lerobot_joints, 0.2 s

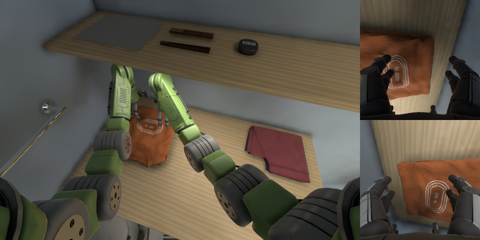R joints -29 38 13 58 129 127 -3, 606 67 145, 15 -3 -99, -96 25 -15, 120, tips 18 -68 146, 18 68 146, -18 68 147, -18 -68 146. L joints 4 30 29 48 142 120 -60, 672 229 146, 17 -5 -98, 95 -25 17, 121, tips 19 68 146, 18 -68 146, -18 -68 146, -18 68 147. Torso joints 738. Base. Head 0 54. Camera 108 1 795, 58 0 -82, 0 -100 0
{"right_j1.pos": -29.3, "right_j2.pos": 37.7, "right_j3.pos": 12.8, "right_j4.pos": 58.2, "right_j5.pos": 128.5, "right_j6.pos": 127.5, "right_j7.pos": -2.9, "right_grip.pos": 95, "right_thumb_x.pos": 18.2, "right_thumb_y.pos": -67.8, "right_thumb_z.pos": 146.5, "right_index_x.pos": 18.4, "right_index_y.pos": 67.7, "right_index_z.pos": 146.4, "right_middle_x.pos": -18.4, "right_middle_y.pos": 67.8, "right_middle_z.pos": 146.8, "right_ring_x.pos": -18.4, "right_ring_y.pos": -67.8, "right_ring_z.pos": 146.5, "left_j1.pos": 4.5, "left_j2.pos": 29.6, "left_j3.pos": 29.2, "left_j4.pos": 48.1, "left_j5.pos": 142.5, "left_j6.pos": 120.2, "left_j7.pos": -59.7, "left_grip.pos": 96, "left_thumb_x.pos": 18.6, "left_thumb_y.pos": 68.4, "left_thumb_z.pos": 146.4, "left_index_x.pos": 18.4, "left_index_y.pos": -68.3, "left_index_z.pos": 146.5, "left_middle_x.pos": -18.4, "left_middle_y.pos": -68.2, "left_middle_z.pos": 146.5, "left_ring_x.pos": -18.4, "left_ring_y.pos": 68.0, "left_ring_z.pos": 146.7, "t1.pos": 738.2, "forward.pos": 0.0, "left.pos": 0.0, "turn_left.pos": 0.0, "pan.pos": -0.1, "tilt.pos": 54.4}

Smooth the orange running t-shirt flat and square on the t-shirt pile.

{"right_j1.pos": -29.4, "right_j2.pos": 37.5, "right_j3.pos": 12.9, "right_j4.pos": 58.4, "right_j5.pos": 128.4, "right_j6.pos": 127.6, "right_j7.pos": -2.9, "right_grip.pos": 95, "right_thumb_x.pos": 18.3, "right_thumb_y.pos": -67.9, "right_thumb_z.pos": 146.1, "right_index_x.pos": 18.4, "right_index_y.pos": 67.8, "right_index_z.pos": 147.1, "right_middle_x.pos": -18.4, "right_middle_y.pos": 68.0, "right_middle_z.pos": 146.7, "right_ring_x.pos": -18.4, "right_ring_y.pos": -67.8, "right_ring_z.pos": 147.3, "left_j1.pos": 4.6, "left_j2.pos": 29.2, "left_j3.pos": 29.5, "left_j4.pos": 48.3, "left_j5.pos": 142.3, "left_j6.pos": 120.4, "left_j7.pos": -59.8, "left_grip.pos": 96, "left_thumb_x.pos": 18.5, "left_thumb_y.pos": 69.1, "left_thumb_z.pos": 146.1, "left_index_x.pos": 18.4, "left_index_y.pos": -68.2, "left_index_z.pos": 146.1, "left_middle_x.pos": -18.4, "left_middle_y.pos": -68.1, "left_middle_z.pos": 146.1, "left_ring_x.pos": -18.4, "left_ring_y.pos": 67.9, "left_ring_z.pos": 146.2, "t1.pos": 738.2, "forward.pos": 0.2, "left.pos": -0.1, "turn_left.pos": 0.0, "pan.pos": -0.1, "tilt.pos": 54.4}
